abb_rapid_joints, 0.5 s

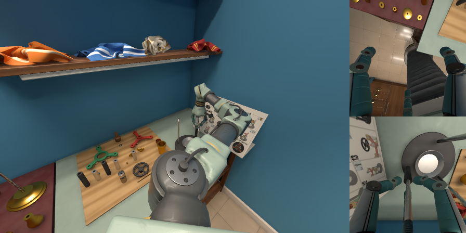R joints 102 130 -89 72 -141 119 66, -53 -771 137, 0 0 -100, 97 24 0, 30, tips 0 -23 147, 20 11 147, -20 11 147. L joints 111 9 -88 89 -108 117 -48, 451 -29 325, 0 0 -100, 0 -100 0, 142, tips 0 82 147, 71 -41 147, -71 -41 147. Torso joints 367. Base. Head -84 32. Camera 32 -93 623, 9 -84 -53, -99 -10 0
T_ROB_R: MoveAbsJ [101.7,130.4,-89.1,71.6,-141.0,119.3,66.0], vmax, fine, tool0;
T_ROB_R: g_MoveTo 30.1;
T_ROB_R: Set_thumb [0.0,-23.3,146.7];
T_ROB_R: Set_index [20.0,11.2,146.7];
T_ROB_R: Set_middle [-19.7,11.5,146.5];
T_ROB_L: MoveAbsJ [111.4,8.7,-88.1,88.7,-108.2,117.3,-48.0], vmax, fine, tool0;
T_ROB_L: g_MoveTo 142.1;
T_ROB_L: Set_thumb [0.0,82.0,146.6];
T_ROB_L: Set_index [71.1,-41.0,146.5];
T_ROB_L: Set_middle [-71.1,-41.0,146.5];
Set_torso [366.7];
Set_base [0.0,0.0,0.0];
Set_head [-84.0,32.1];

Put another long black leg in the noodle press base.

T_ROB_R: MoveAbsJ [85.6,129.1,-73.8,70.0,-138.2,129.0,60.7], vmax, fine, tool0;
T_ROB_R: g_MoveTo 37.4;
T_ROB_R: Set_thumb [0.0,-27.4,146.7];
T_ROB_R: Set_index [23.2,13.3,146.8];
T_ROB_R: Set_middle [-23.0,13.6,146.6];
T_ROB_L: MoveAbsJ [111.8,8.7,-88.1,88.3,-108.0,117.6,-48.4], vmax, fine, tool0;
Set_torso [363.7];
